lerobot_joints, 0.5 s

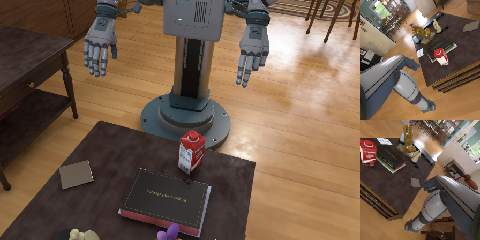R joints 150 44 35 107 -67 -58 68, 580 -195 229, 0 0 -100, 100 0 0, 93, tips 15 -10 122, 21 103 119, 4 105 123, -13 105 119, -28 101 98. L joints 154 51 38 110 79 66 -149, 559 214 258, 0 0 -100, -100 0 0, 93, tips 15 10 122, 23 -103 119, 6 -105 123, -9 -32 79, -18 -32 71. Torso joints 412. Camera 1324 144 683, -76 -10 -64, -19 98 6
{"right_j1.pos": 150.3, "right_j2.pos": 43.8, "right_j3.pos": 35.1, "right_j4.pos": 107.1, "right_j5.pos": -67.1, "right_j6.pos": -57.6, "right_j7.pos": 67.7, "right_grip.pos": 100, "right_thumb_x.pos": 14.8, "right_thumb_y.pos": -9.7, "right_thumb_z.pos": 122.0, "right_index_x.pos": 21.3, "right_index_y.pos": 103.4, "right_index_z.pos": 119.1, "right_middle_x.pos": 3.9, "right_middle_y.pos": 105.1, "right_middle_z.pos": 122.9, "right_ring_x.pos": -12.6, "right_ring_y.pos": 105.4, "right_ring_z.pos": 119.5, "right_little_x.pos": -28.4, "right_little_y.pos": 101.5, "right_little_z.pos": 98.4, "left_j1.pos": 154.2, "left_j2.pos": 50.9, "left_j3.pos": 37.6, "left_j4.pos": 109.6, "left_j5.pos": 79.4, "left_j6.pos": 65.9, "left_j7.pos": -149.4, "left_grip.pos": 100, "left_thumb_x.pos": 15.0, "left_thumb_y.pos": 9.9, "left_thumb_z.pos": 122.0, "left_index_x.pos": 23.4, "left_index_y.pos": -103.4, "left_index_z.pos": 119.1, "left_middle_x.pos": 5.9, "left_middle_y.pos": -104.9, "left_middle_z.pos": 122.9, "left_ring_x.pos": -8.7, "left_ring_y.pos": -31.8, "left_ring_z.pos": 78.7, "left_little_x.pos": -18.4, "left_little_y.pos": -32.0, "left_little_z.pos": 71.1, "t1.pos": 412.5}

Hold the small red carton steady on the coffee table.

{"right_j1.pos": 150.9, "right_j2.pos": 43.8, "right_j3.pos": 35.6, "right_j4.pos": 106.5, "right_j5.pos": -65.6, "right_j6.pos": -58.7, "right_j7.pos": 67.0, "right_grip.pos": 100, "right_thumb_x.pos": 14.8, "right_thumb_y.pos": -9.7, "right_thumb_z.pos": 122.0, "right_index_x.pos": 21.3, "right_index_y.pos": 103.4, "right_index_z.pos": 119.1, "right_middle_x.pos": 3.9, "right_middle_y.pos": 105.1, "right_middle_z.pos": 122.9, "right_ring_x.pos": -12.6, "right_ring_y.pos": 105.3, "right_ring_z.pos": 119.5, "right_little_x.pos": -28.4, "right_little_y.pos": 101.5, "right_little_z.pos": 98.4, "left_j1.pos": 154.9, "left_j2.pos": 50.6, "left_j3.pos": 37.9, "left_j4.pos": 108.8, "left_j5.pos": 80.6, "left_j6.pos": 66.7, "left_j7.pos": -150.6, "left_grip.pos": 100, "left_thumb_x.pos": 15.0, "left_thumb_y.pos": 9.7, "left_thumb_z.pos": 122.0, "left_index_x.pos": 22.7, "left_index_y.pos": -103.4, "left_index_z.pos": 119.1, "left_middle_x.pos": 5.5, "left_middle_y.pos": -104.9, "left_middle_z.pos": 122.9, "left_ring_x.pos": -8.8, "left_ring_y.pos": -31.6, "left_ring_z.pos": 78.0, "left_little_x.pos": -17.7, "left_little_y.pos": -32.2, "left_little_z.pos": 71.3, "t1.pos": 366.2}
